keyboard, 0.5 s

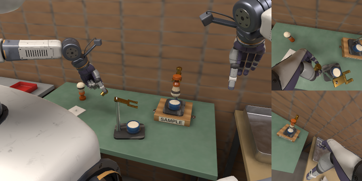R 282 239 526, 0 100 0, 49 0 87, 96, tips 15 -12 123, 21 106 124, 4 106 125, -13 107 122, -28 104 102. L -139 404 767, 55 77 -34, 13 -47 -87, 11, tips 15 -28 124, 15 -63 126, 7 -45 63, -10 -43 56, -22 -42 51. Base. Camera 584, 0 47 88, 100 1 0

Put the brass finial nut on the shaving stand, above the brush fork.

L> d29 r42 s37 i3 e27 l31 x11
